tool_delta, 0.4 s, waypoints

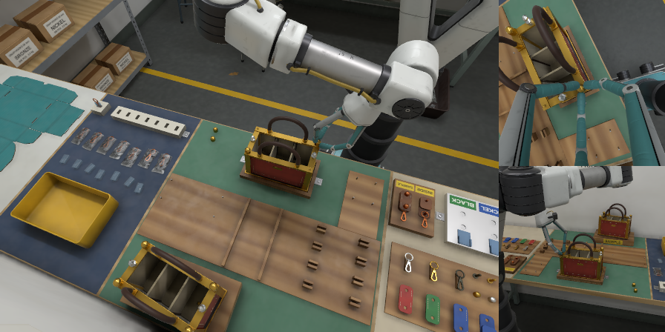R 171 602 441, -38 91 14, 91 34 24, 11, tips 0 -11 197, 9 5 198, -13 6 200. Base. Camera 740, -3 86 52, 100 4 0

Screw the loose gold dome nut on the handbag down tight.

R500500504500500372505t500498500i503501500m499501499 B500500500
